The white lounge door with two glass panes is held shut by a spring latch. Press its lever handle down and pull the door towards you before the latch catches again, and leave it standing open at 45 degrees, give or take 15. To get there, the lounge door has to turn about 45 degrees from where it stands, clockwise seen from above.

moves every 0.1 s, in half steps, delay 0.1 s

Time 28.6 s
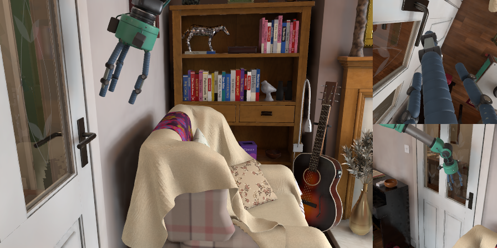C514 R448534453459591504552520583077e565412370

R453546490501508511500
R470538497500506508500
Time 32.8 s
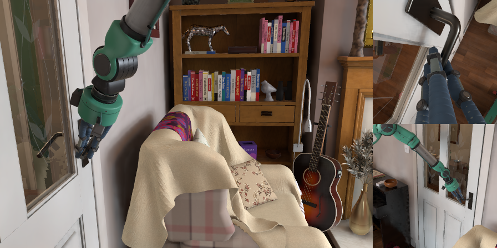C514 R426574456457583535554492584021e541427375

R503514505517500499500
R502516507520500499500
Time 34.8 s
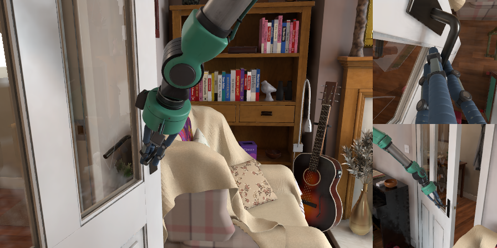C514 R479571436468585542581501559021e582422348

R579494448477514511500
R561496458482510511500
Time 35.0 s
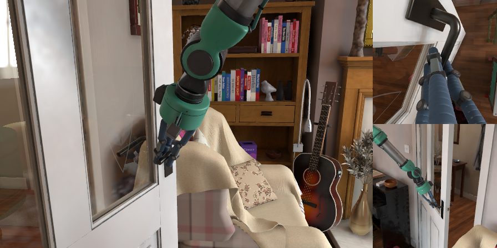C514 R488570430467587536584510553021e586414346

R549496466485508511500e511478497
R544498469485508508500e518494489
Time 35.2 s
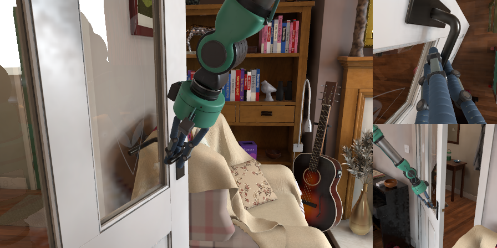C514 R493568426465588533585516550021e590410344

R549498463488508508500e524498482
R568500448492512506500
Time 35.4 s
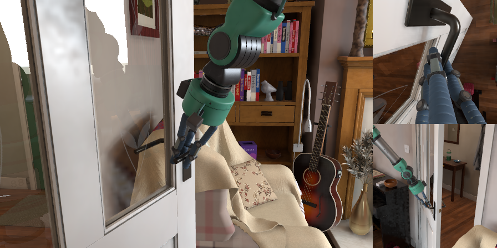C514 R498568423463588530587520546021e594410341

R580500438493516505500
R580500435495518503500
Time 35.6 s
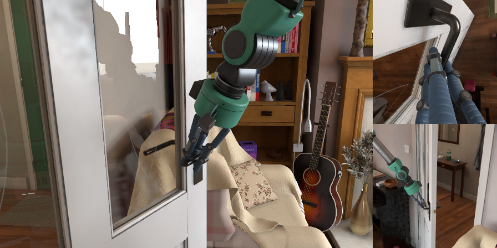C514 R506568415464588531589522540021e601408335

R568500440496516502500
R560500439497514500500e550506459
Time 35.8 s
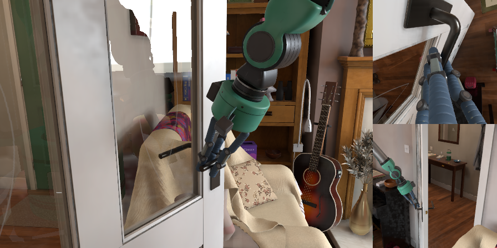C514 R514568409466588533591523534021e608408329

R564500431497516500500e561510458
R561500432499516501500
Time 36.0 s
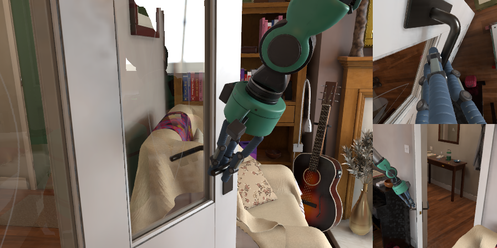C514 R520568401468588535593522528021e617409322

R551500441499514501500e561520471
R539500454499510501500
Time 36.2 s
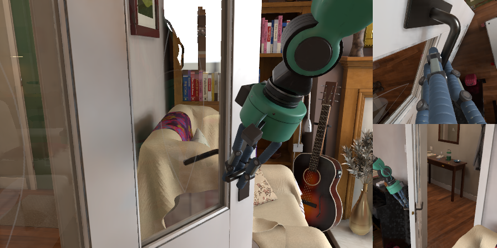C514 R526568394470588537595523523021e627412316

R528500466499508501500
R517500478
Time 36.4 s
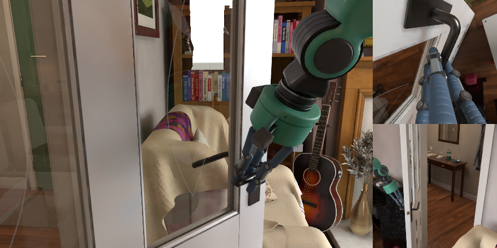C514 R529568390471588538595522520021e633415314

R507500493
hold
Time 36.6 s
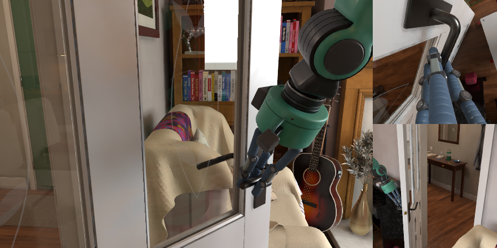C514 R530568389472588538595522519021e635415313

hold
R503500500499500501534
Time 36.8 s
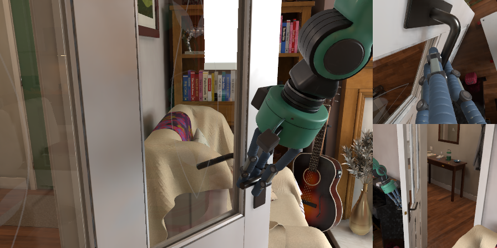C514 R530568389471588538595523520021e635415313

hold
hold
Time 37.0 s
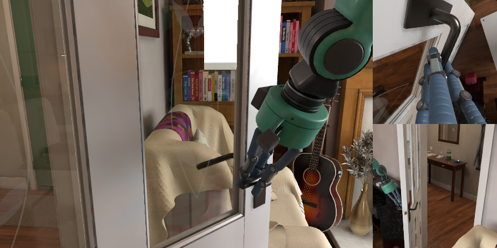C514 R530568389471588538595523520024e635415313

hold
hold
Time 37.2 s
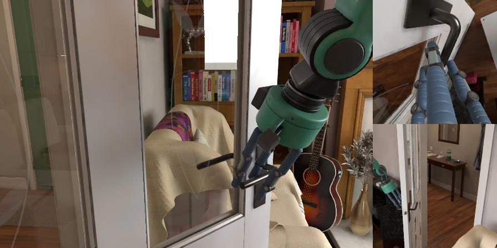C514 R530568389471588537595523520056e635415313

Re486508512
R507488495499500501514
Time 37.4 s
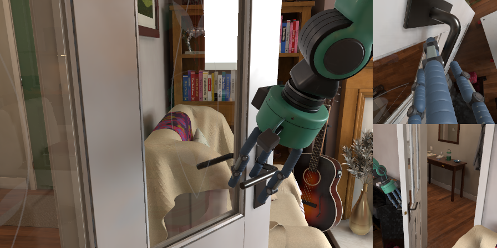C514 R530568389471588537595523520056e635415313

R516466485
R525446472500500500525
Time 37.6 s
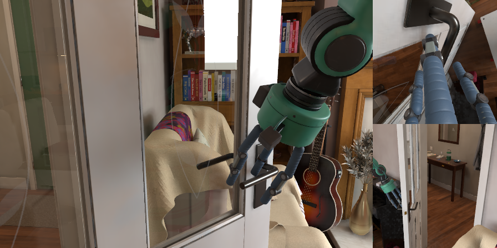C514 R531564388471588537595524519070e639415310

R536436460
R544434451499500499533
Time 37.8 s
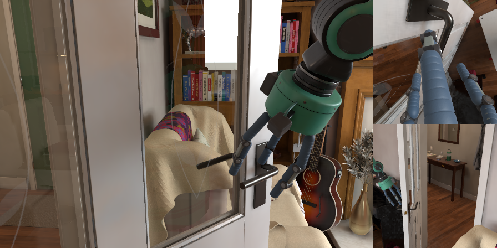C514 R534557383471588538595524519092e651417306

R549438442
R548448444499500499525
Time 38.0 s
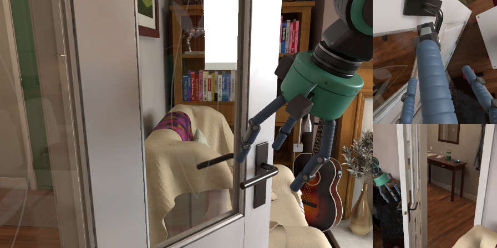C514 R539550377471588537595524519114e666422303

R544462451
R531478466
